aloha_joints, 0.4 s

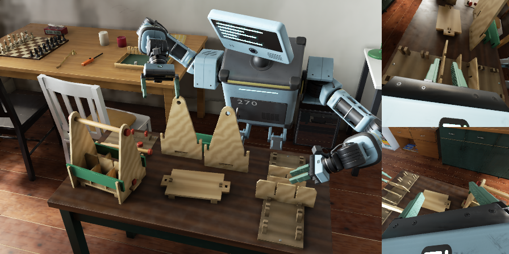R joints 40 122 15 118 -64 35 4, 521 -318 376, 78 34 -53, 48 -86 16, 110. L joints 101 48 -55 86 -63 77 -58, 579 188 140, 0 -79 -61, -100 0 0, 30. Torso joints 315. Base. Camera 1598 126 1010, -79 -25 -56, -28 96 -2
[1.755, 0.836, -0.968, 1.499, -1.093, 1.339, -1.004, 0.27, 0.692, 2.132, 0.269, 2.066, -1.111, 0.619, 0.063, 1.00, 0.315, 0.000, 0.000, 0.000]

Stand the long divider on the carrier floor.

[1.727, 0.836, -0.972, 1.498, -1.101, 1.321, -1.026, 0.27, 0.692, 2.132, 0.269, 2.066, -1.111, 0.619, 0.063, 1.00, 0.315, 0.000, 0.000, 0.000]
